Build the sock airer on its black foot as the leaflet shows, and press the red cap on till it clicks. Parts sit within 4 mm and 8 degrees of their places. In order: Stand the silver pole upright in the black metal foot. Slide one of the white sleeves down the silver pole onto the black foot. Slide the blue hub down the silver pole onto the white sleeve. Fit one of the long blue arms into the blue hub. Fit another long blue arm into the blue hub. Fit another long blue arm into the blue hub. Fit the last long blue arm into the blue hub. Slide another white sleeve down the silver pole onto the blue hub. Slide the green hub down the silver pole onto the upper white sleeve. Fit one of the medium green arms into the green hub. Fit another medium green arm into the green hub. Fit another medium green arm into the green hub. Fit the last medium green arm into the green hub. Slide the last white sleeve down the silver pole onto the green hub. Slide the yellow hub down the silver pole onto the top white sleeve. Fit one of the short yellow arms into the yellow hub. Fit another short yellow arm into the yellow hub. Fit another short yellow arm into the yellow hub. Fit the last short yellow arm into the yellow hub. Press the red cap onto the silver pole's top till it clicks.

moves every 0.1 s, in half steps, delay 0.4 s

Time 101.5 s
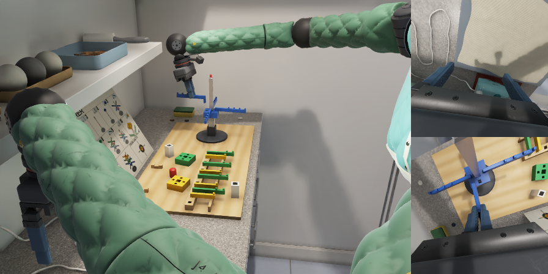C524 R484616620525597493473500404007e598552618 L439602379500600500487500401110e523562284

hold
hold
hold
hold
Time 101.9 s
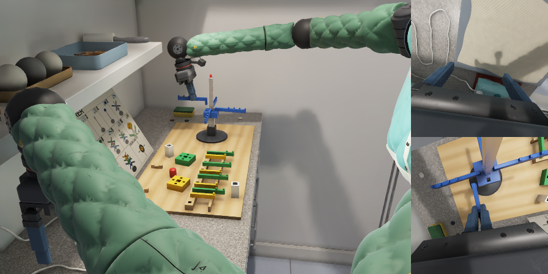C524 R485620623526597495479500402007e598553618 L439602378500600500487500401110e523562284

R501494493
hold
R503494494
hold
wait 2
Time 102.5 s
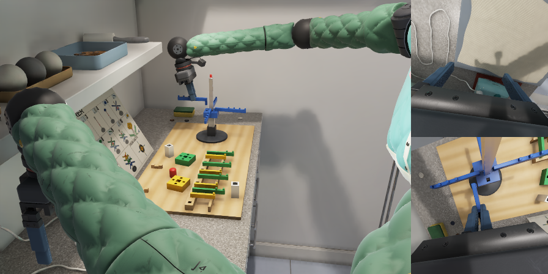C524 R485620623526597495479500402007e598553618 L439602378500600500487500401110e523562284

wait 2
R501496496
R503498491
R504498487
R503496486
R503496486
R503498486
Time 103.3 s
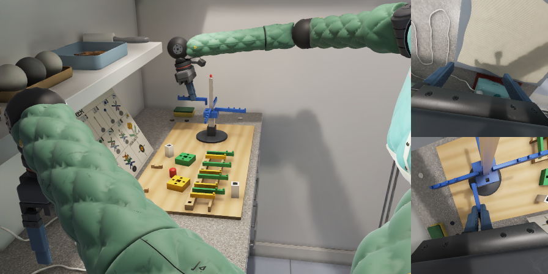C524 R485620622526597495479500402007e598553618 L439602378500600500487500401110e523562284

R503498489
R503496489
R503496486
R503496486
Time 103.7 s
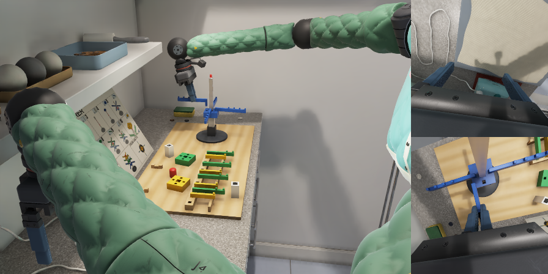C524 R485620620526597495479500402007e598553618 L439602378500600500487500401110e523562284

R503498486
R501498487
R503496489
R504496487
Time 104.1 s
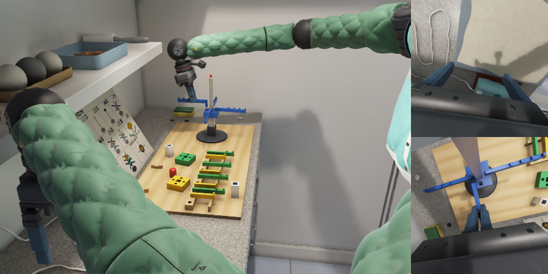C524 R485620617526597495479500402007e599554618 L439602378500600500487500401110e523562284

R503500489
R503504491
R503506494
R503506497
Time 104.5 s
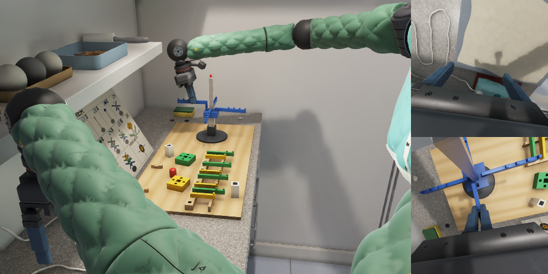C524 R485621615526597495479500402007e599554618 L439602378500600500487500401110e523562284

R501506499
R501506499
R503508497500498503500
R503508497
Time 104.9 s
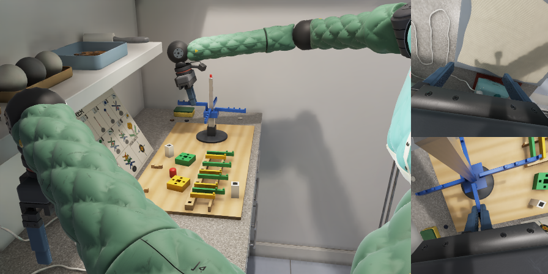C524 R486622614526597495479500402007e599554618 L439602378500600500487500401110e523562284

R503506497
R501506499
R501504499
hold
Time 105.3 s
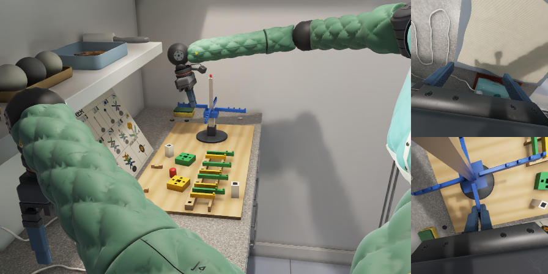C524 R485625614525597495480500402007e599555618 L438602378500600500487500401110e523562284

R503496497
hold
hold
R504494501500506500500
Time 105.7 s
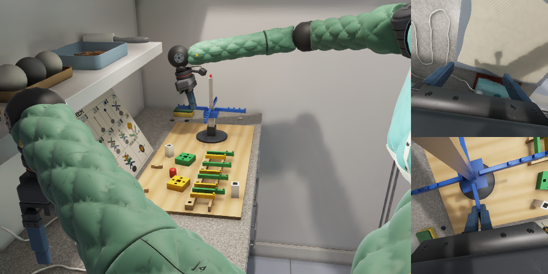C524 R485627614525597495480500402007e599556618 L439602378500600500487500401110e523562284

R504494504500510500500
R504494504500512500500
R503496503500510500500
hold
hold
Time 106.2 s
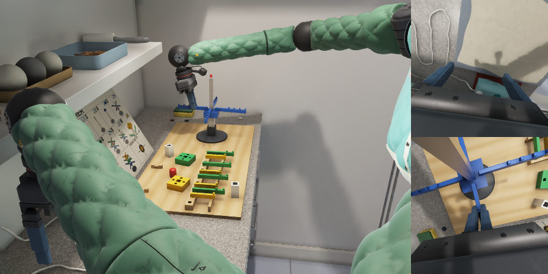C524 R486627615524597494477500403007e599556618 L439602378500600500487500401110e523562284

R501494493501494501500
R500494492501490501500
R500496492500488500500
R501496493500490500500
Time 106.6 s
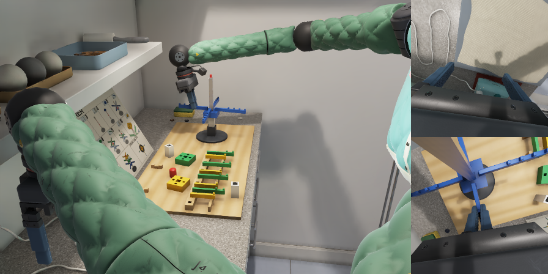C524 R486627616524597493472500404007e599556618 L439602378500600500487500401110e523562284

hold
hold
hold
hold
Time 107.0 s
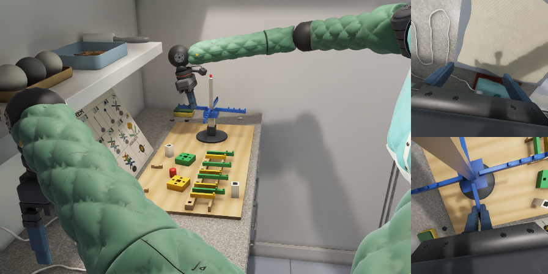C524 R486626615524597495478500402007e599556618 L439602378500600500487500401110e523562284

hold
R501494493500492500500
R501494490500484500500
R501494490500484500500
R500496492500488500500
hold
